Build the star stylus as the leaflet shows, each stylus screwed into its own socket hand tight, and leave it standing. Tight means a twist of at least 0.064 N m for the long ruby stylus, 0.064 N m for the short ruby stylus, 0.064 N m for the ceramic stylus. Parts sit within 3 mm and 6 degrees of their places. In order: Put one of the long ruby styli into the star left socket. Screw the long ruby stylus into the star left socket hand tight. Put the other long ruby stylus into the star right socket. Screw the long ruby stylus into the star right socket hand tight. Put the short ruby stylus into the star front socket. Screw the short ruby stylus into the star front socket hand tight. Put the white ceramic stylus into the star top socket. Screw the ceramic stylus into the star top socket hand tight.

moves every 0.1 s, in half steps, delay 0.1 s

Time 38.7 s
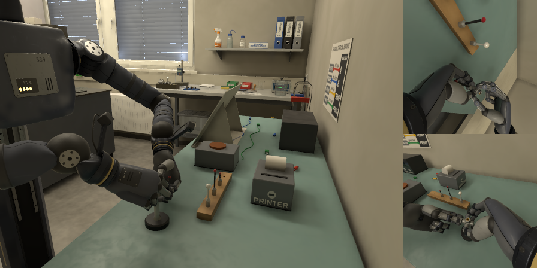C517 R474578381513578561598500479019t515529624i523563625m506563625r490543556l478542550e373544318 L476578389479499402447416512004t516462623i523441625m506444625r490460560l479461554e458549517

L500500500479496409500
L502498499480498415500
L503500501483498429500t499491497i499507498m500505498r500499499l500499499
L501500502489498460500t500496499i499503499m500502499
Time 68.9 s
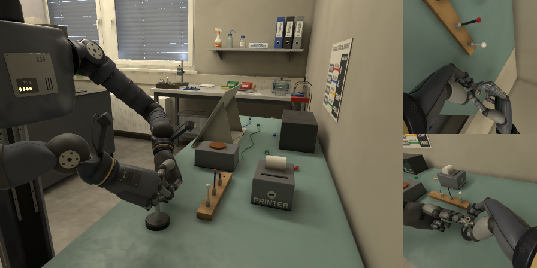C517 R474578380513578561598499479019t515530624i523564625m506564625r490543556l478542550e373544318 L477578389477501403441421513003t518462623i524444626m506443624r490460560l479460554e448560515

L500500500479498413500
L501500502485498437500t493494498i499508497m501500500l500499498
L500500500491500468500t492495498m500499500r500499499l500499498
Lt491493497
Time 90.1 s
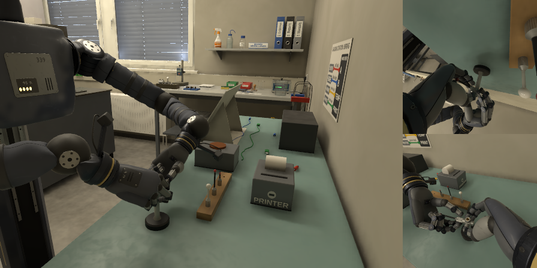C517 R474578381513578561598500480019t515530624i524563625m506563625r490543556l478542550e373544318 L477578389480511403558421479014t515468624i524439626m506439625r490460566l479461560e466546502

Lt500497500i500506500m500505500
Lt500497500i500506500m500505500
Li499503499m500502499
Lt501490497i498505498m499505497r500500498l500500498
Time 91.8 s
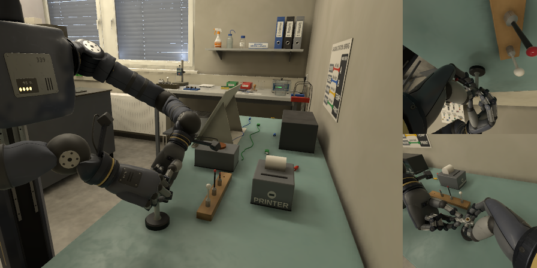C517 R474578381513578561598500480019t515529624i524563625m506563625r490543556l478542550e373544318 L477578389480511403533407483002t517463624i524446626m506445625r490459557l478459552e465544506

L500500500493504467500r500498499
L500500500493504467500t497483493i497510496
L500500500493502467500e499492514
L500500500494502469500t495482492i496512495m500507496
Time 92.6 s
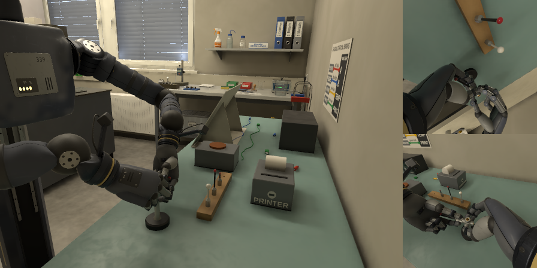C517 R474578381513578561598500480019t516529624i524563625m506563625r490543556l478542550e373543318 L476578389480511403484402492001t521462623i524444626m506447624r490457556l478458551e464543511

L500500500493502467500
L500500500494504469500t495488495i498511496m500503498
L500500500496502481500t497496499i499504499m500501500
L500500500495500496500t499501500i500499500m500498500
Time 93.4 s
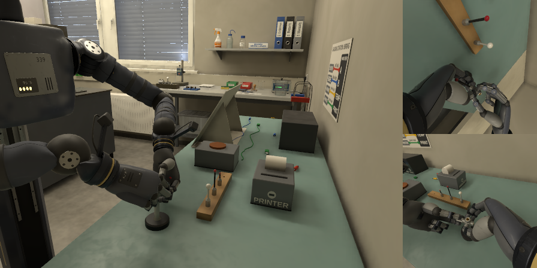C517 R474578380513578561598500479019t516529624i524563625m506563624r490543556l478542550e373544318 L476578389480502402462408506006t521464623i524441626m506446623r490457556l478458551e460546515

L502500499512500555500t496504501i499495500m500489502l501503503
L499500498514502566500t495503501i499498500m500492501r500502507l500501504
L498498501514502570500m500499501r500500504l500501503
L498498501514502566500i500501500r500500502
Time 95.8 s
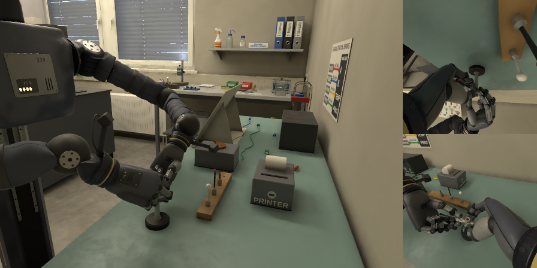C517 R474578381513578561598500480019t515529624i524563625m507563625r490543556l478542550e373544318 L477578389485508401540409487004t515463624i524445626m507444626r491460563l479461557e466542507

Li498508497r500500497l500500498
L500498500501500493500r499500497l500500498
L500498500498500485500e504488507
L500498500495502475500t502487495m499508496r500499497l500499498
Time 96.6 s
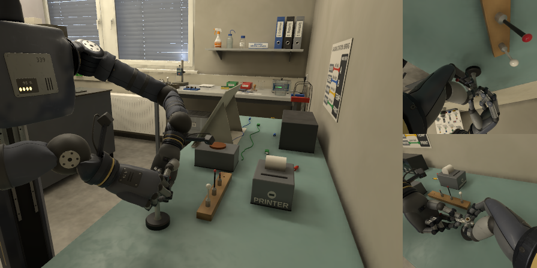C517 R474578381513578561598500479019t515529624i524563625m507563625r490543556l478542550e373544318 L477578389485508401515402490003t518463624i524445626m506445625r491459557l479459552e467540510

L500500500496502468500
L501500502495502466500t497487495m500506497r500499499
L501500502493502467500
L500500500494502469500
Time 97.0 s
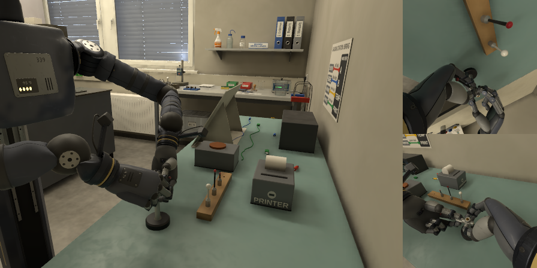C517 R474578381513578561598500479019t516529624i524563625m507563625r490543556l478542550e373544318 L476578389485508401490401494003t519463624i524445626m506446625r490458557l478458552e466539512

L500500500496502468500t495486495i498510496r500499499l500500499
L500498500495502466500t495484494i498511496
L500498500493502467500t494482493i497512495m500506497e478530510
L500498500493502467500t494481492e471540509
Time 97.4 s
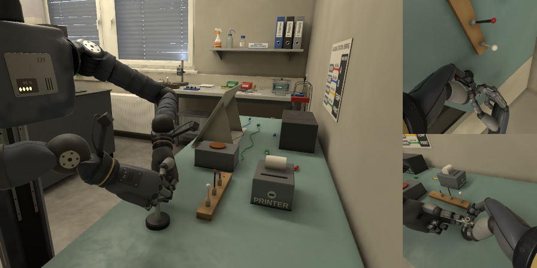C517 R474578381513578561598500479019t516530624i524563625m507563625r490543556l478542550e373544318 L476578389485508401466406498001t520462624i525445626m506447624r490457556l478458551e464542514

L501500502495502466500t493482493e467542507
L501500502495502466500t492483493i497513495e464542506
L500500500495502471500t495488495i498510496m500504498e464540506
L500500500496500481500t497496499i499504499m500501500
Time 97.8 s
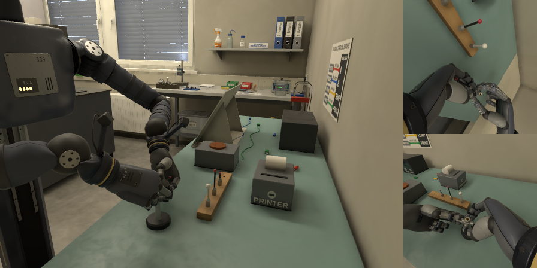C517 R474578381513578561598499480019t515529624i524563625m507563625r490543556l478542550e373544318 L476578389484508402444417502000t522461623i524444626m506448624r490457556l478458551e457550515

L501500502497502495500t499501500i500499500m500498500e485516502
L503502501490510503500t498503500i500498500m500496500e497502506
L502504499485516511500t498504500i500497500m500495500
L503502501494512526500t498504500i500496499m500494500
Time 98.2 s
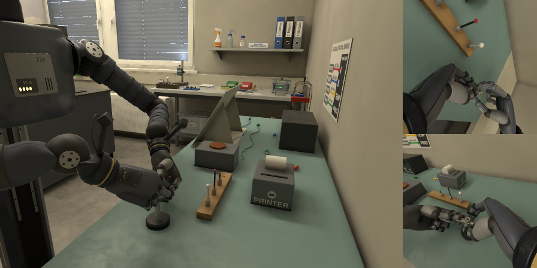C517 R474578381513578561598500479019t516529624i524563625m507563625r490543556l478542550e373544318 L476579389480503402441419509005t522464623i525442626m506446624r490457556l478458551e454554516

L503498501505504541500t496507501i499493500m500490501r500502504l500501504
Rt502513496 L503498501512500550500t495505501i499495500m501490501r500501503l500501503
L500500500515500556500t495503501i499498500m501494501r500502507l501502506
L500502500514502558500m500499500r500501504l501501503
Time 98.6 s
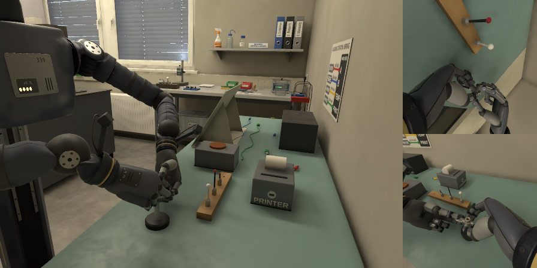C517 R474578381513578561598500480019t516529624i524563625m507563625r490543556l478542550e373544318 L477578389477499403470405508020t518470624i524435626m506435625r490459559l478460554e461546515

L499500498513502557500
L499498498511502544500t499500500m500502500r500500502l500500502
L497498499508502530500r500500502
L498498501504500516500r500500502
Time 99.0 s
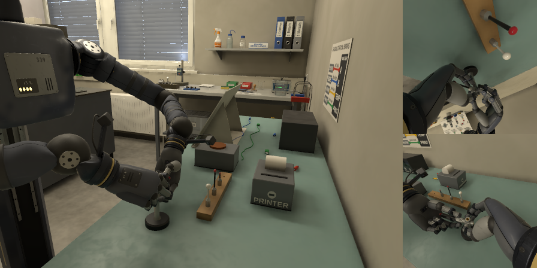C517 R474578381513578561598500480019t516529624i524563625m507563625r490543556l478542550e373544318 L477578389476499403507400499019t515470625i523436626m506436625r490460563l478461557e464544511

Lr500500502l501500502
Lr500500502
hold
L500500500502502499500
L500498500512506498500
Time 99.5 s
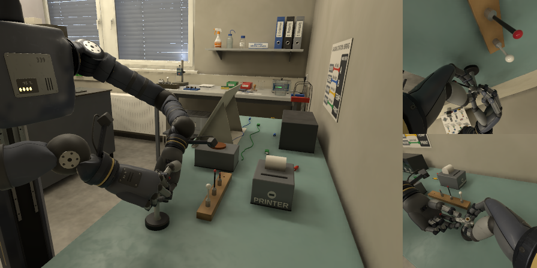C517 R474578381513578561598500480019t516529624i524563625m507563625r490543556l478542550e373544318 L477578389476499403512401498019t515470625i523436626m507436625r490460566l479461559e464544510

L500496500519508496500t500495500i500505500m500504500
L500496500514506497500i500506500m500505500
Lt500494500i500506500m500505500
Lt500495500i500507500m500505500
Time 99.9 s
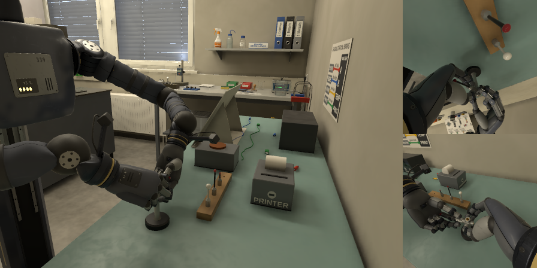C517 R474578381513578561598500480019t516529624i524563625m507563625r490543556l478542550e373544318 L476578389472509404509401487011t515466625i523440626m507440625r490460566l479461560e467541508

Lt500495500i500502499m500505500
Lt500500499m500505500
Lt500495498i499506498m500502499
Lt501487495i499510497m499504497r500500498l500500498
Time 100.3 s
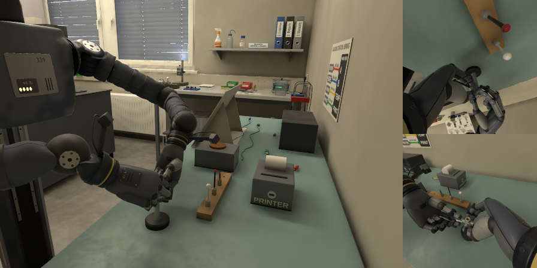C517 R474578381513578561598500480019t516529624i524563625m507563625r490543556l478542550e373544318 L476578389472509404509401487007t515465625i524442626m507444626r490460566l479461560e467541508

Lt501482494i498512497m499506496r500500497
Li498510497l501500497
L500500500499500498500t502485495r500500497
L500500500498502492500i497510496r500500497l501500498
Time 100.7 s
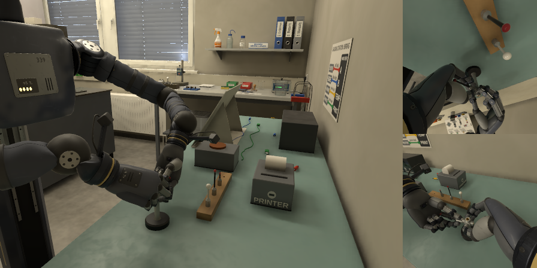C517 R474578381513578561598500480019t516529624i524563625m507563625r490543556l478542550e373544318 L477578389472509404509401488003t515462624i525443626m506445624r490460563l479461557e467541508

L498500501496502484500l500500498
L498500501492502477500r500500497l500500498
L498500501492502473500
L500500500491502468500t501485495i498511496m500504498r500499497l500499498
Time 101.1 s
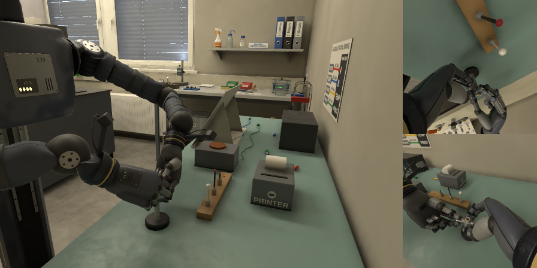C517 R474578381513578561598500480019t516529624i524563625m507563625r490543556l478542550e373544318 L476578389472509404496400492003t516463624i524443626m506446624r490460560l479461555e466541509

L500500500491504468500
L498500501490504469500e496498514
Rt500513497i499494499 L500500500490502469500t499485495m500503499r499499498l500499498
L500500500490502469500
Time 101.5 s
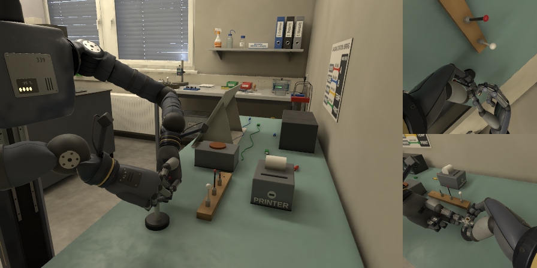C517 R474578381513578561598500479019t516529624i524563625m507563625r490543556l478542550e373544318 L476578389472509405472404499002t517462624i525443626m506446624r490459558l479460553e465541512

L498500501490504469500
L498500501491504468500t497486495i497512496r500498499l500499499
L500498500491502468500t496485494i497513495
L500498500490502469500t496483493i497515494m500503498
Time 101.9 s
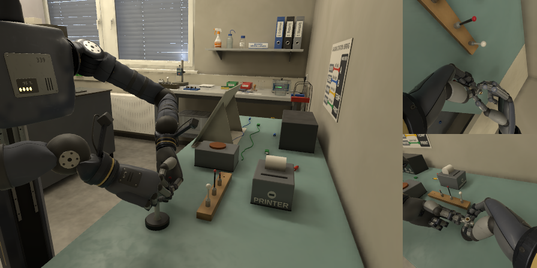C517 R474578381513578561598500479019t516529624i524563625m507563625r490543556l478542550e373544318 L476578389471510405450414506001t519461624i525442627m506447624r490458556l478458551e463543514

L500500500490502469500t496482492i496516494
L500500500489504467500t496481492m500504498
L500500500489504467500t495482492
L500500500491502468500t494483493i496517493m500503499
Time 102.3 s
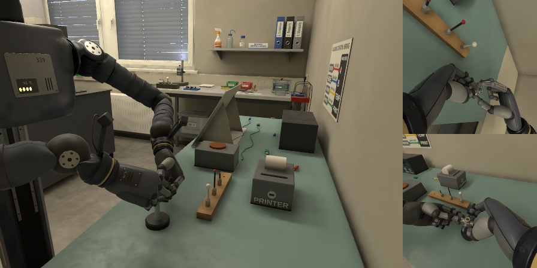C517 R474578381513578561598500479019t516529624i524564625m507563625r490543556l478542550e373544318 L476578389471509405431429514000t520460624i524442627m506449623r490457556l478458551e459548516

L498500501491502471500t495487495i497514495m500502499
L498500501495502482500t498495499i499505499m500500499
Rt499514496 Lt500501500i500499500m500498500e498500501
L500500500499500498500t499502500i500498500m500497500
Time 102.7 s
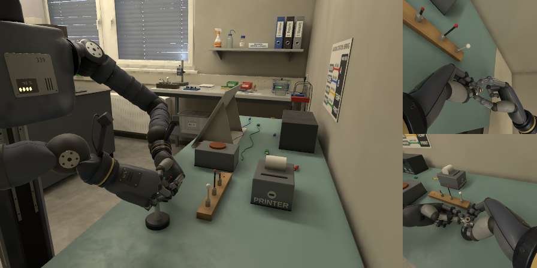C517 R474578381513578561598500479019t516529624i524563625m507563625r490543556l478542550e373544318 L476578389472510405420442518000t521460624i524440627m505449623r490457556l478458551e454553517

Lt498503499i500498499m500496500
Lt499504499i499497499m500494500
Lt497508500i499494499m501489502r500502504l500502503
Lt497506501i499496499m501487503
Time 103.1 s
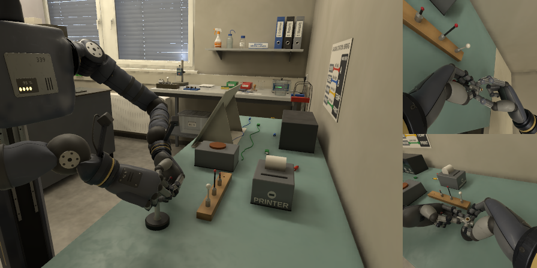C517 R474578381513578561598500479019t516529624i524564625m507563625r490543556l478542550e373544318 L476578389472509405420443518008t520464623i524437626m505445623r490457556l478458551e454553517

Lt497505501i500499499m501489502r500502507l501502506
L500500500t498502501i500502500m500496501r500500504l501500504
L500500500498498501500t498501500i500502500m500501500r500500502l501500502
L497502499490490503500m500503500r500500502l500500502
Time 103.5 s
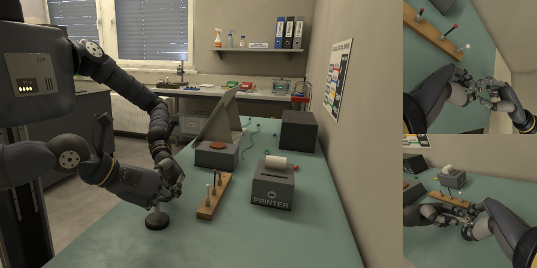C517 R474578381513578561598500480019t516529624i524563625m507563625r490543556l478542550e373544318 L476578389472509404420443518021t516470624i524435626m506433625r490459563l479460557e454553517

L496502500485484506500t499500500r500500502
L497502502489488504500
Lr500500502l500500501
hold
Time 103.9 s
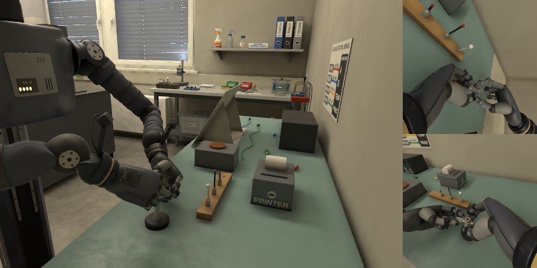C517 R474578381513578561598500480019t515529624i524563625m507563625r490543556l478542550e373544318 L476578389480501402420442516019t515470624i524436626m506436625r490459564l478460558e446560517

Lr500501501l501500501
Lt500502500i500499500m500499500r500501501
L500500500498502501500
Rt500510497i499495498m499495498 L503502501497502504500t500501500l500501501
R500498500t500503499i500498499m500498499 L503502501500502504500
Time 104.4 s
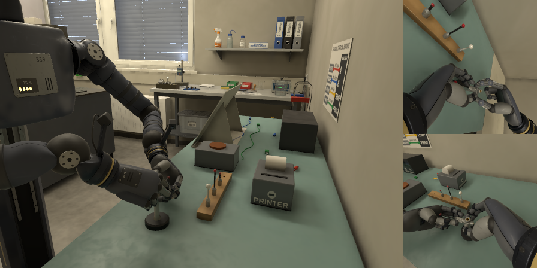C517 R474578381513578561598500480019t515529624i524563625m507563625r490543556l478542550e373544318 L476578389479500402420442517021t515472624i524435626m506435625r490460566l479460559e446561517

Rt500499500i500501500m500501500
R500498500t500498500i500502500m500502500 L500500500500500500500
R499494498t500497500i500504500m500503500 L498500501498500497500
R497478486t500496500i500505500m500504500 L498498501497500490500
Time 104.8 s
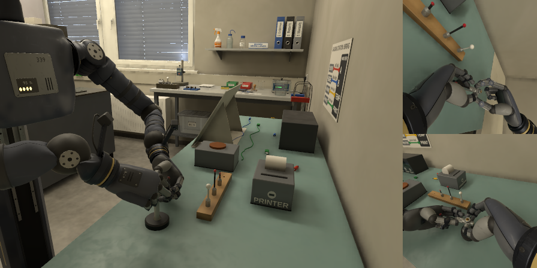C517 R474578381513578561598500480022t515527624i524565625m507565625r490543556l478542550e373543318 L476579389478500402422441517021t515472624i524435626m506435625r490460566l479461560e447560517

R502460478498500501500t500492500i500509500m500509500r500498504l500498504 L500500500497500486500
R527446503483504507500t500494500l500499503 L500500500
R558438538466506510500r500498507l501498506
R582444564457508513500l501499503 L503500501499500498500
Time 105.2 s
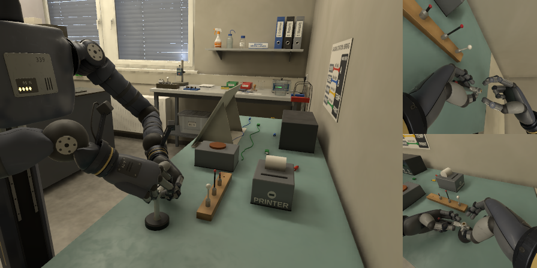C517 R476570378512582557598500478037t515521624i524573625m507573625r490541559l478540553e376540317 L476578389478500402417447519021t515472624i524435626m506435625r490460566l479461560e445562517

R591458577453510515500t500506500i500496500m500496500r500499506l501499505
R592480582455510514500i500489500m500489500e645442604 L501500502
R590502578456508511500l500500503
R579518568462506510500t500504500i499495500m500495500
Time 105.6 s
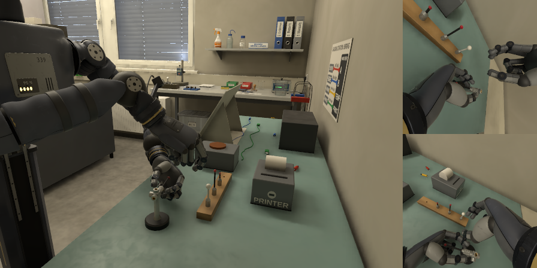C517 R495562393506596527596502472031t515524624i524570625m507570625r490540565l479539558e407529334 L477579390478499402417447519021t515472624i524435626m506435625r490460566l479461560e445562517

R564524558470506508500t500504500i499498500m500498500e569460608
R543520540480504505500t500504500i500499500e546460578
R527514524488502502500t500502500m500498500e528464551
R516510512493502499500t500506498i500496499m500496499r500500498l500500499e518476531
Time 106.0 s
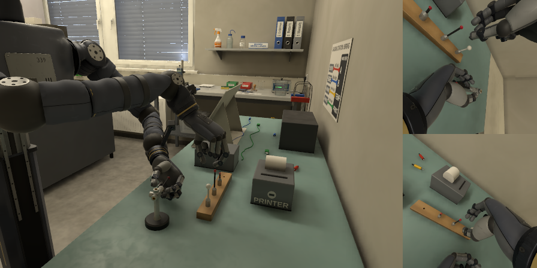C517 R508566405500600504595501468021t515528624i523564625m507564625r490540566l479539560e423520357 L477578390478499402417447519021t515472624i524435626m506435625r490460566l479461560e445562517

R508504507t500502500i500499500m500499500r499500500l501500500e510488517
R505502504497500499500i500501500m500501500e506492510
R504502503t500498501r500500501
R501500502500500500500i500501500
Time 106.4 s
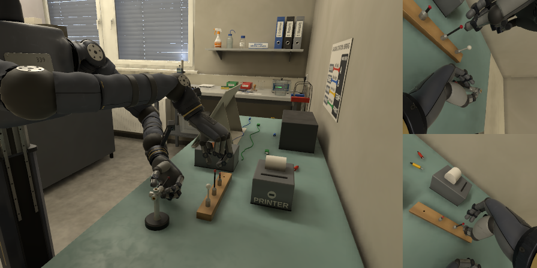C517 R511567407500600500594500467016t515531624i524562625m507562625r490540566l479539560e426516362 L476579389478499402417447519021t515472624i524435626m506435625r490460566l479461560e445562517

hold
hold
R500522500
R500544500 L498500501t500495500i500505500m500504500
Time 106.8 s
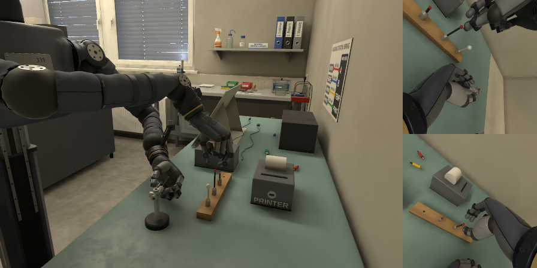C517 R511567407500600500594500467018t515530624i524563625m507563625r490540566l479539560e426516362 L476578389478499402417447519021t515472624i524435626m506435625r490460566l479461560e445562517

R500562500 L498500501500498500500i500506500m500505500
R500568500t500501500 Lt500495500i500506500m500505500
R498564501 Lt500495500i500506500m500505500
R500552500t500505500i500497500m500496500 Lt500496500i500506500m500505500
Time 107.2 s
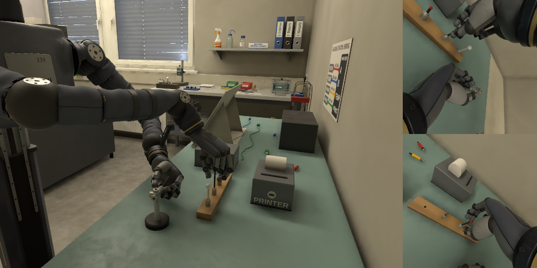C517 R511579407500600500594500467018t515530624i524563625m507563625r490540566l479539560e425523364 L476578390479499402417447518012t515467624i524440626m506439625r490460566l479461560e444563517

R500538500t500505500i500496500m500495500 L498500501t500495500i500506500m500505500
R500526500t500505500i500496500m500495500 Lt500499499m500501499
R498514501t500505500i500496500m500495500 Lt501493497i499503498m500503498r500500499l500500499
Rt499500500i500496500m500495500e503494501 Lt501488496i498505498m500505497r500500497l501500497
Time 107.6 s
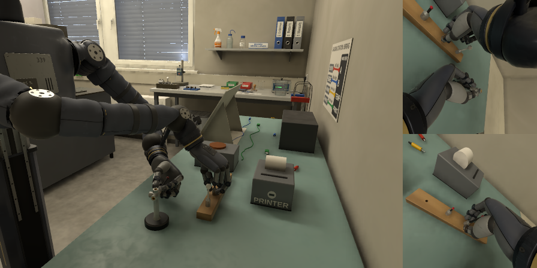C517 R511588407500600500594500467009t515535625i524560625m507559625r490540566l479539560e424528366 L476579390479499402417447518006t515465625i524445626m506443626r490460566l479461560e444563518

R500500500t500499500i500496500m499500500 L500502500t501486495i499504497m499506497
Rt500502499i499500500m500499499 Lt501490497i499504498m499505498r500500497l501499497
R500498500t501510497i499498499m500497498r500500499l500500499 L500504500r500500497l501500497
R500492500t501515496i499497498m500494498r500500497l500500497 Lt501489497m500505498r500500497
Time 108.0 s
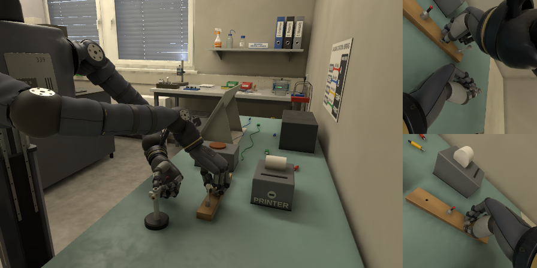C517 R511589407500600500594500467008t515534625i524557625m506557626r490540566l479539560e424527366 L476578390479499402417447518004t515463624i524445625m506443625r490460563l479461557e444563517

R500484500t501512497i499495498 Lt501488496i499506498m500505498r500500497l500500498
R500474500t500510497r500500497 Lt501486496m500506498r500500497l500500498
R502450499r500500497l501500498 Lt501486495l500500498
R500428496503500501500l501501498 Li498506498m500506497r500499498l500499498
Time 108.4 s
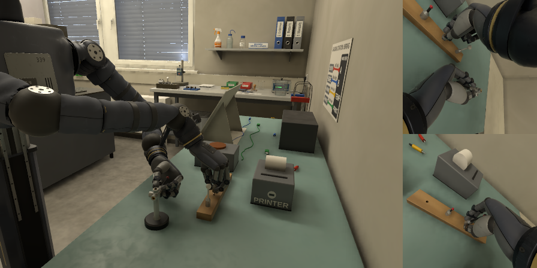C517 R511586407500600500594500467005t516537624i523557625m506557626r490540563l479539557e424525366 L476579390479499402417447518004t516464624i524446625m506443625r490460560l479461554e443563517

R486422476510504501500r500500497l501501498 Lt500486495r500499498
R471428452522506502500r500500497l500500498
R453450421537510505500e450496386 L502504499503500501500
R441472398549514505500t500512496i499494498m499493497r500501498l500500498e425514370 Lr499499499l500499499
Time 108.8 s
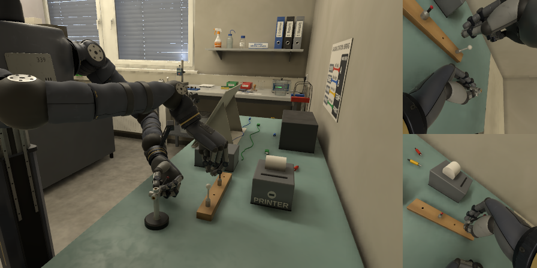C517 R508570403500600508593503465005t516537624i523557625m506557626r491540560l479540554e422520355 L476579390479499402417447518004t516463624i524445625m506443625r491460557l479460552e443563517

R435484392553516505500t500513495m499493496l500501498e405528375
R435490396553516505500t500514495i499493498m500492496r499501498e398534395 L500504500
R439502411556516505500r499501499e399538417 Lr500498499l500499499
R442514425558516506500l500501499
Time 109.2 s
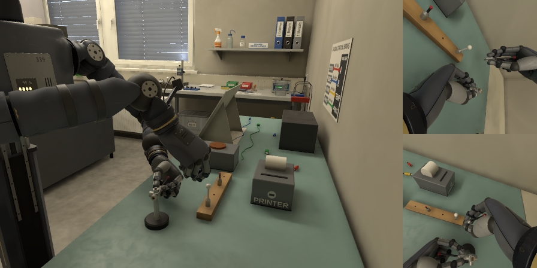C517 R495564382500590544589520459004t515538624i524557625m506557625r490541557l479541552e404525329 L476579390479500402417447518004t516463624i524446625m506444625r490459557l478459551e444562517

R447526438558516505500r500502499
R451534449558518505500
R451540457558518505500
R452540460558516505500t500509497i499496498m499494497
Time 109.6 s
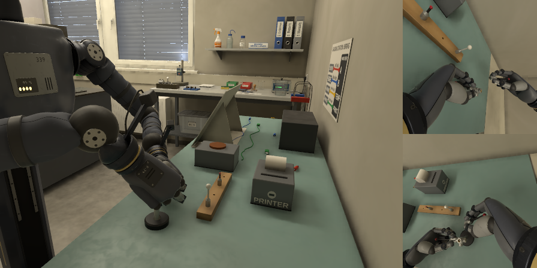C517 R483568369505563577582542461004t515538624i524557625m507557625r490542556l478542551e383535318 L476579390479500402417447518004t516463624i524445625m506444625r490457556l478458550e444562517

R457538472558516504500t500510497i499495498
R464536486556516505500t500509497i499496498
R474532503549514505500t500510497
R484524513540512503500i499496499m500495498
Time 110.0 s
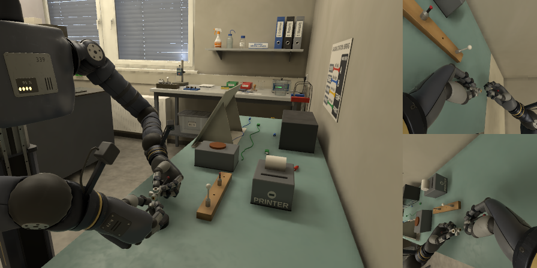C517 R474575364514525596576559473004t515537624i524556625m506557625r490543556l478542551e368546318 L476579390479500402417447518004t516463624i524445625m506443625r490457556l478458550e444562517

R492516514529508502500
R494510510517506502500
R497506506510504501500
R498504505507502501500
